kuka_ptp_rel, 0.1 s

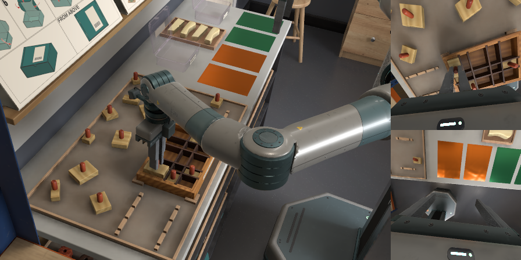R joints 106 45 -84 122 -71 98 -101, 482 -202 261, 0 0 -100, 0 -100 0, 128. L joints 91 59 -96 90 90 -84 23, 626 449 77, 0 0 -100, -13 -99 0, 14. Torso joints 636. Base. Camera 251 1202 953, 25 -70 -66, -91 -40 8

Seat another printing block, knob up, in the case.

L: PTP_REL {A1 -0.54, A2 -0.10, A3 -0.03, A4 -0.12, A5 -0.26, A6 0.49, A7 0.01}
L: GRIP(0.5)
